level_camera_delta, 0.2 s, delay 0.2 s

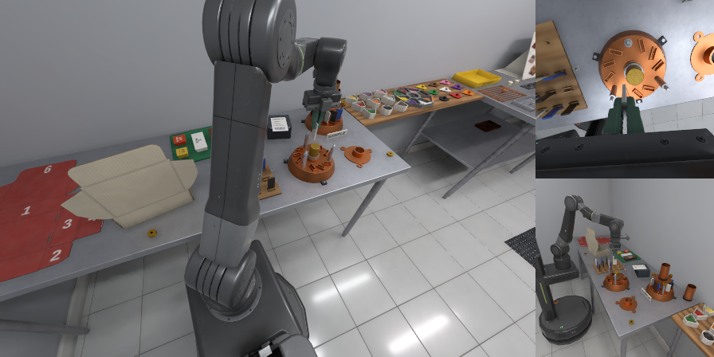R 174 412 608, -1 100 0, 98 1 20, 5. Base. Head -26 49. Camera 636, 0 76 65, 100 0 0

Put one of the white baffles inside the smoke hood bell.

R556512525500562500501
